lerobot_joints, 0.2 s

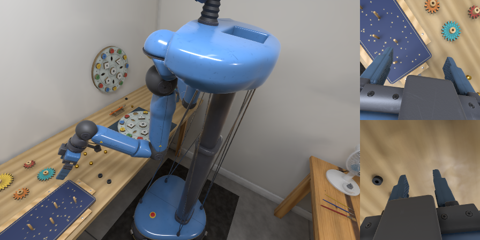R joints 48 6 99 0 -105 57, 343 -503 55, 0 1 -100, -97 25 0, 46. L joints 44 -7 133 -1 -94 1, 356 487 187, 36 38 -85, 72 -70 0, 94. Torso joints 774. Base. Camera -219 734 880, 29 -74 -61, -87 -46 15
{"right_j1.pos": 47.8, "right_j2.pos": 5.9, "right_j3.pos": 99.0, "right_j4.pos": 0.4, "right_j5.pos": -105.2, "right_j6.pos": 56.8, "right_grip.pos": 49, "left_j1.pos": 44.0, "left_j2.pos": -7.4, "left_j3.pos": 132.7, "left_j4.pos": -1.0, "left_j5.pos": -93.7, "left_j6.pos": 1.3, "left_grip.pos": 100, "t1.pos": 774.1, "forward.pos": 0.0, "left.pos": 0.0, "turn_left.pos": 0.0}

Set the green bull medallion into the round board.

{"right_j1.pos": 52.1, "right_j2.pos": 14.9, "right_j3.pos": 86.9, "right_j4.pos": 0.0, "right_j5.pos": -102.2, "right_j6.pos": 69.4, "right_grip.pos": 49, "left_j1.pos": 43.9, "left_j2.pos": -7.4, "left_j3.pos": 132.7, "left_j4.pos": -1.1, "left_j5.pos": -93.7, "left_j6.pos": 1.4, "left_grip.pos": 100, "t1.pos": 774.2, "forward.pos": 0.1, "left.pos": 0.2, "turn_left.pos": 0.0}
